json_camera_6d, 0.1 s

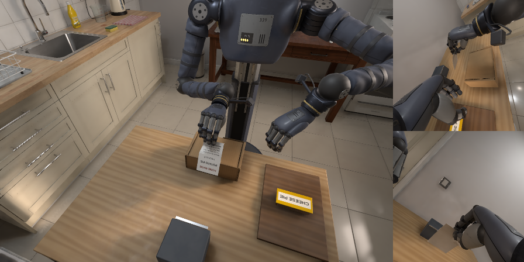R 54 34 671, -23 97 -3, -23 -9 -97, 0, tips 15 41 123, 20 52 125, 4 52 125, -12 46 120, -27 49 109. L 270 34 677, 1 73 69, 96 -20 20, 30, tips 15 -24 124, 21 -69 125, 4 -70 125, -12 -70 122, -27 -72 109. Camera 680, -1 -73 -69
{"right": {"position": [0.054, 0.034, 0.671], "rotation": [0.947, 0.213, -0.242, -0.228, -0.088, -0.970], "gripper": 0.000, "thumb": [0.015, 0.041, 0.123], "index": [0.020, 0.052, 0.125], "middle": [0.004, 0.052, 0.125], "ring": [-0.012, 0.046, 0.120], "little": [-0.027, 0.049, 0.109]}, "left": {"position": [0.270, 0.034, 0.677], "rotation": [-0.283, -0.657, 0.699, 0.959, -0.204, 0.197], "gripper": 0.030, "thumb": [0.015, -0.024, 0.124], "index": [0.021, -0.069, 0.125], "middle": [0.004, -0.070, 0.125], "ring": [-0.012, -0.070, 0.122], "little": [-0.027, -0.072, 0.109]}}

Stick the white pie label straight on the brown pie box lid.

{"right": {"position": [0.066, 0.005, 0.701], "rotation": [0.947, 0.211, -0.244, -0.214, -0.154, -0.965], "gripper": 0.000, "thumb": [0.016, 0.056, 0.117], "index": [0.020, 0.040, 0.121], "middle": [0.005, 0.047, 0.123], "ring": [-0.012, 0.046, 0.120], "little": [-0.028, 0.049, 0.109]}, "left": {"position": [0.269, 0.034, 0.677], "rotation": [-0.283, -0.656, 0.700, 0.959, -0.204, 0.197], "gripper": 0.030, "thumb": [0.015, -0.024, 0.124], "index": [0.021, -0.069, 0.125], "middle": [0.004, -0.070, 0.125], "ring": [-0.012, -0.070, 0.122], "little": [-0.027, -0.073, 0.109]}}
